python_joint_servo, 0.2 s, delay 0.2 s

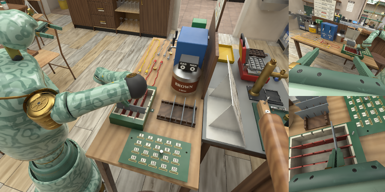R joints 115 33 -116 128 -152 124 111, 443 -224 91, 29 -50 -82, -87 -50 0, 3. L joints 12 45 58 129 -98 104 -51, 377 362 331, 66 -72 -21, -74 -67 -1, 110. Torso joints 242. Base. Camera 73 -750 769, 50 52 -69, 73 -69 0
right.servo_j([2.011, 0.571, -2.030, 2.230, -2.649, 2.172, 1.939])
right.gripper.move(0.003)
left.servo_j([0.216, 0.792, 1.011, 2.254, -1.717, 1.818, -0.895])
left.gripper.move(0.110)
torso.move(0.242)
base.move(0.000, 0.000, 0.000)

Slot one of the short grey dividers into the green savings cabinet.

right.servo_j([2.004, 0.568, -2.042, 2.226, -2.649, 2.156, 1.954])
right.gripper.move(0.000)
left.servo_j([0.213, 0.789, 1.009, 2.254, -1.718, 1.818, -0.898])
torso.move(0.243)
